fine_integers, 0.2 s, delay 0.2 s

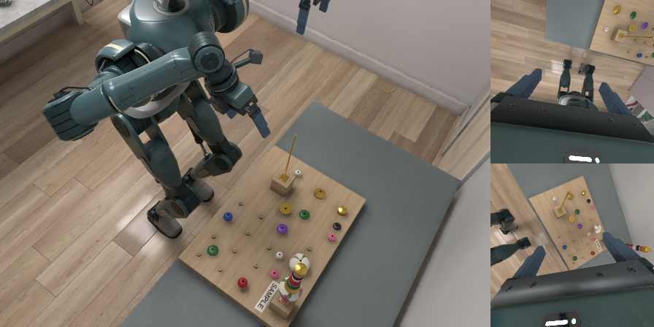R 434 -207 392, 39 22 -89, 91 -24 34, 110. L 392 141 457, 0 0 -100, 0 -100 0, 110. Base. Camera 741 -745 1118, -28 50 -82, 82 57 7
43379,-20707,39181,23070,18831,6939,11000,39203,14068,45656,31408,12,6,11000,0,0,0

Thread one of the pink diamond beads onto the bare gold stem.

44499,-21569,39180,27227,13072,9496,11000,39202,14084,45660,31407,17,6,11000,-10,3,0
